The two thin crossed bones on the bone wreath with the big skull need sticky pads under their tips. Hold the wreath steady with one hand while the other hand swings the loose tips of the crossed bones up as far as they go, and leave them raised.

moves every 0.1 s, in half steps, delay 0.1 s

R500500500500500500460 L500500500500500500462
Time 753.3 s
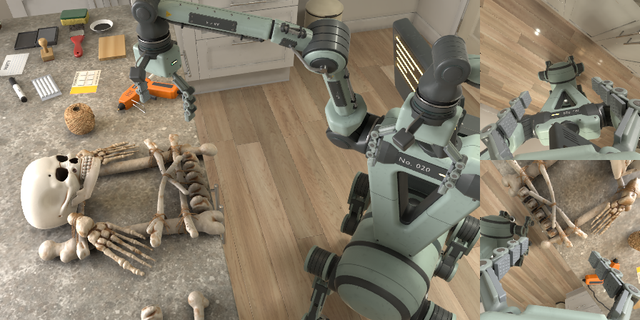C546 R456650444500600500415500553116e538609438 L573646389500600500415500553116e654608372

R500502498500500500460 L496502500500504502500
R500504496500498500460 L488508499497512508500
R501508492 L472516499494520513500
R501512490500496500500 L456524497494524517500
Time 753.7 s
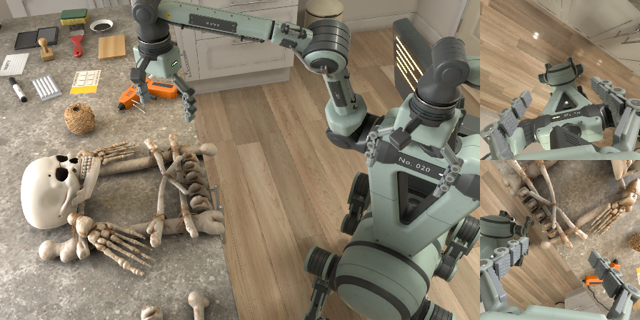C546 R456651444500600500415500553113e538609438 L571647388496600499419497558110e654608371

R499514488500496500460 L442532497494528519500e486510484
R500516486500496500460 L432538496494530521500e480510484
R500516486500494500460 L428540498492530521500
R500516486500494500460 L426542498492528521500
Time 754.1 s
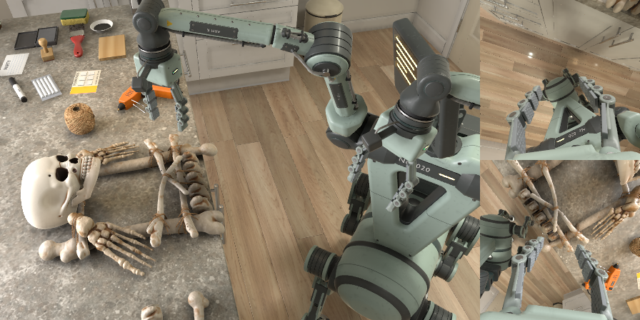C546 R456654441500600500413500550060e539609436 L558655388481598496434490575078e651610368

R501516488500496500471 L424542499494528521500
R501516488500496500500 L424538499494530521500e470518478
R501516488500496500500 L425538502494530521500e470518482
R499518490500496500500 L425538504494530521500
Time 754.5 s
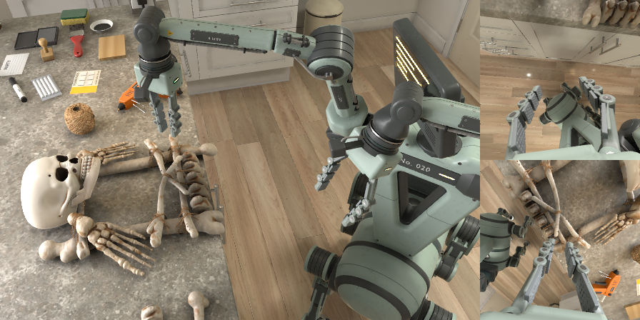C546 R456658438500600500412500547023e540610434 L541663387465594497454486588078e644614363

R499520490500496500500 L425538506494530521500
R501520490500496500500 L425536506492528521500
R501518492500496500500 L423534507492528521500e460526483
R501518492500496500500 L422532511494530521500e459528485
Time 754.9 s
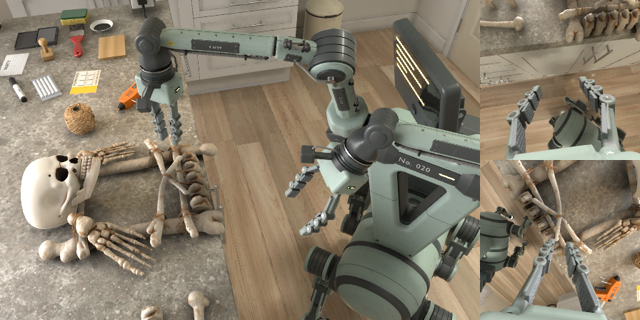C546 R456662436500600500410500544023e541610432 L525671389451587501477486596078e635620358

R501518492500496500500 L422532513494530521500
R501520494500494500500 L422530513494528521500
R498520496e500498502 L422530517494528521500
R498520498500496500500 L423528519494530521500
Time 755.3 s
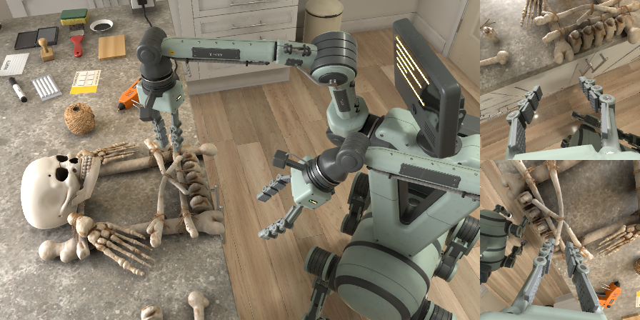C546 R456667434500600500409500540023e541611431 L508678392440579509501490599078e625627355

R500518500500496500500 L429524520492530521500
R500516498500496500500 L436520517492528521500
R500512498500496500500 L450516514494524519500
R500508500 L467510510496518514500
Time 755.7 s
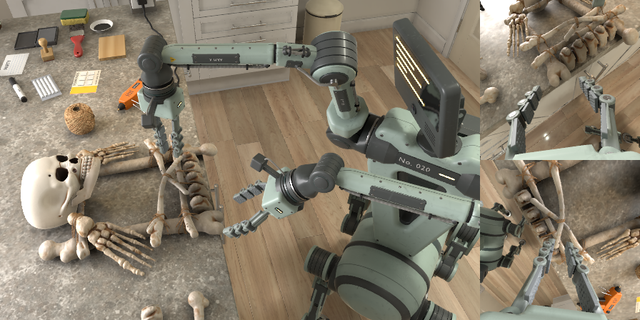C546 R456670434500600500407500538023e541611431 L493683396431570519524497597078e614637352

R502504500500498500500 L483504506499510508500
L496500502500504504500
L500500500
hold
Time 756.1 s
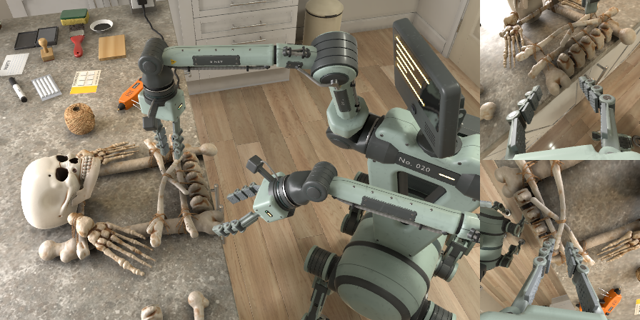C546 R456671434500600500407500537023e541611431 L490684397429567523531500595078e611642350

hold
R500504498 L494506499e497496506
R500512498 L486516500
R500522496500500502500 L477524503
R500528496498500504500 L471530505
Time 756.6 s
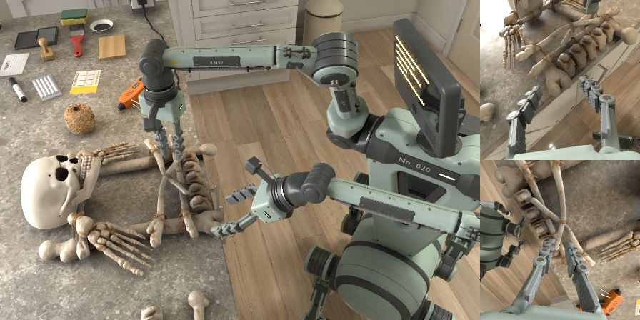C546 R456672434500600500407500537023e541611430 L488686397429567523530500595078e610642351

R502528498 L475526505
R502524498500500502500e504498498 L483516504500498500472
R502518498 L492508503
R502512500500500500485
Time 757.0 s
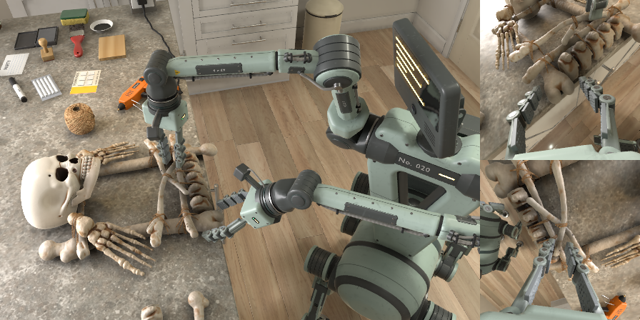C546 R456678433498600499407498537023e543611429 L483691398429567522530500595078e605645353

R500508500500500498500
R498504500500500496500
R498500500500500496500
hold
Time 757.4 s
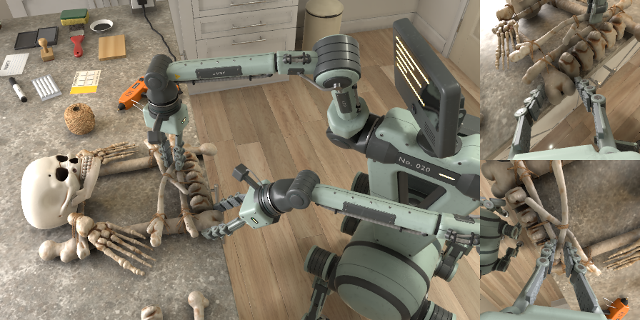C546 R457680433499600499407500537012e542612429 L483691398429567522530500596060e605645353

L500500500
R498502500500500500496
R498502500500500500504
hold
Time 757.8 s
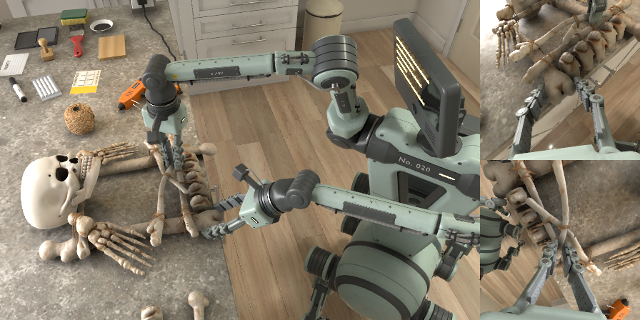C546 R457680433500600500407500537011e541612429 L483691398429567522530500596059e605645353

hold
R498498500500502498500
R494494499502502496500
R490486499503500490500
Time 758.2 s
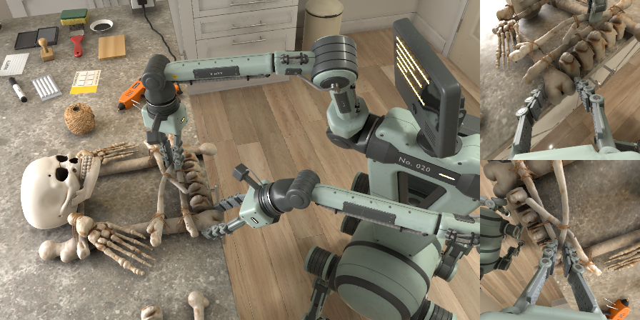C546 R457680433501600500407501537011e541612429 L483691398429567522530500596059e605645353

R486480498501500488500
R482480498502502486500
R480482496504502486500
R478484496503502488500
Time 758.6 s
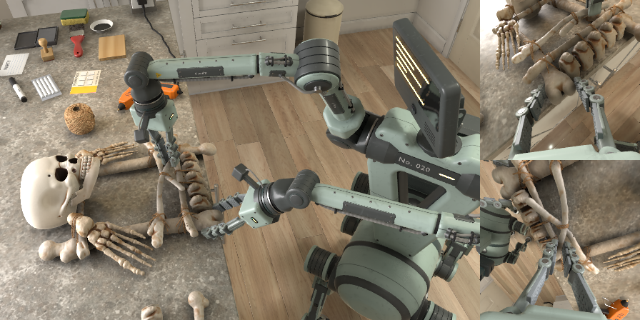C546 R454677433512599502407510536012e532615430 L482691398429567522529500596059e605645354

R480488498501502492500
R486494498500502496500
R490496499502504498500
hold
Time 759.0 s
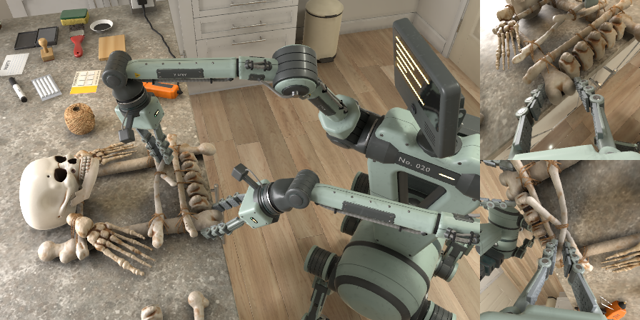C546 R451675432521598503408518536012e523619432 L482691398429567521529500596059e605645354

R494496501
hold
hold
R496498502502504504515
R498498502 L506500501500504500515
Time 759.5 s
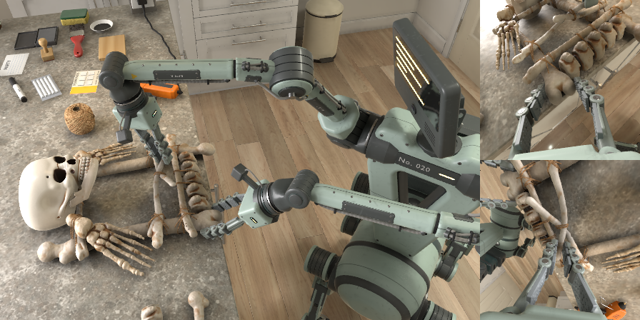C546 R451675432522597503409520536012e522619432 L482691398429567521529500596059e605645354

hold
hold
R500498500500502502500
hold
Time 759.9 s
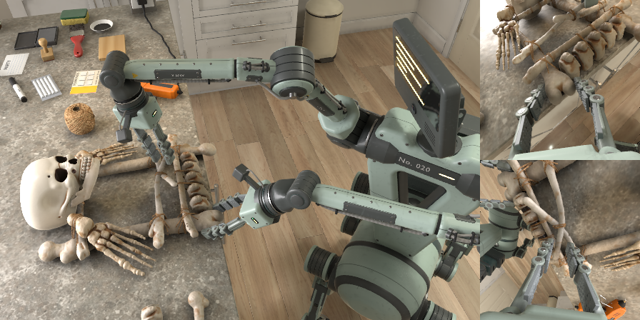C546 R450674432521598504409518537027e523619432 L483691398429566522529500596060e605645353

L500500500
hold
hold
L502498500
R498490500 L508492497
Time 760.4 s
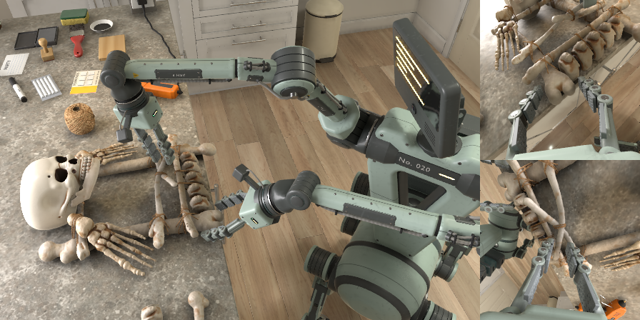C546 R450674432520598503409518537027e523619432 L483691398429567523530500595074e605646353

R496478500500500500540 L517484494500500500540
R494460503500500504540e496494518 L532470487500500500540
R491444507499500508540e503488523 L543458479500500500540
R496438516496500514540 L545452473500500500540
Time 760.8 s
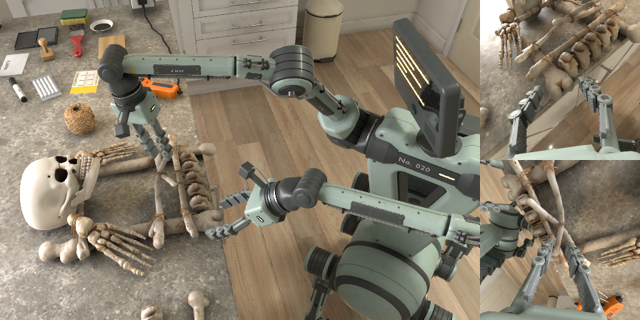C546 R449670432519598503409517537030e522619434 L486688397429567523530500595074e609644351

R500442522496500518540 L540452466500500498535
R503446528498500518540 L537454462
R504450533498500518540 L533456461e531512473
R505464527498500514536 L524468468e519524474
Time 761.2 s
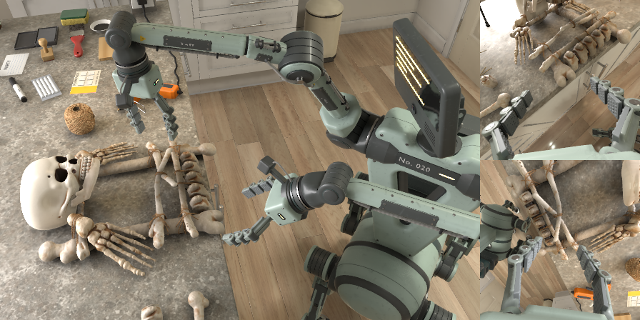C546 R449656437508600501407507537081e528614437 L496677390429567523530500595116e619641346

R504478517499500510500 L512482479e506526481
R499492508 L503494490
L500498498
hold
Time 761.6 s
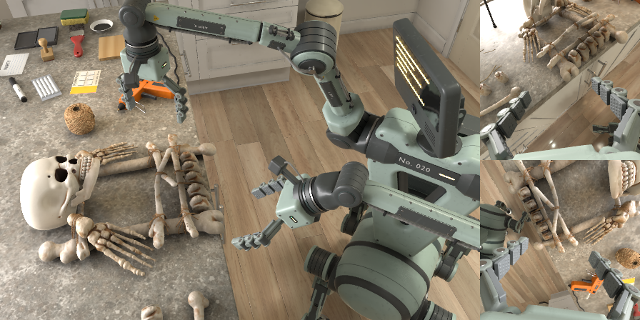C546 R450651441500600500407500537116e533610439 L499672385429567523530500595116e621646342

hold
hold
hold
hold
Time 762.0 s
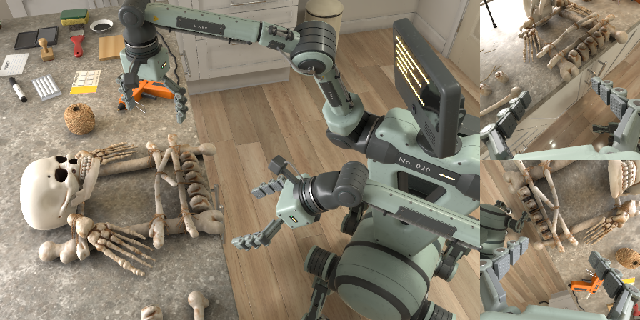C546 R450651441500600500407500537116e532611439 L499672385429567523530500595116e621645342

hold
hold
hold
hold
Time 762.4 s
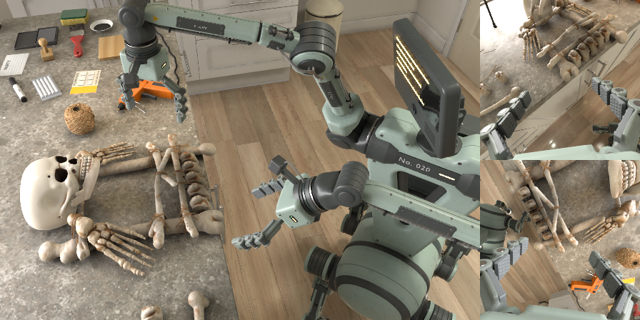C546 R450651441500600500407500537116e532611439 L499672385429567523530500595116e621645342

done
